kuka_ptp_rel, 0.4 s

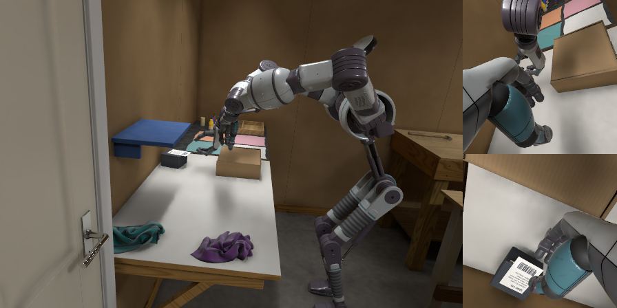R joints 133 12 -123 88 74 -60 -83, 870 19 982, 91 -19 -37, -36 9 -93, 35, tips 21 30 153, 30 86 154, 6 85 154. L joints -15 127 29 104 -34 39 126, 695 280 1080, 1 -1 -100, -42 91 -1, 49, tips 21 -23 154, 30 -93 154, 6 -92 155. Torso joints 451. Base. Camera 602 1715 1509, 5 -95 -32, -99 -7 7

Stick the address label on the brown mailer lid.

R: PTP_REL {A1 -0.61, A2 0.20, A3 0.56, A4 -0.23, A5 -0.61, A6 -0.37, A7 -0.16}
L: PTP_REL {A1 0.17, A2 0.01, A3 0.01, A4 -0.01, A5 0.01, A6 0.08, A7 0.05}
L: GRIP(48.9)
SET_torso({t1 -1.0})
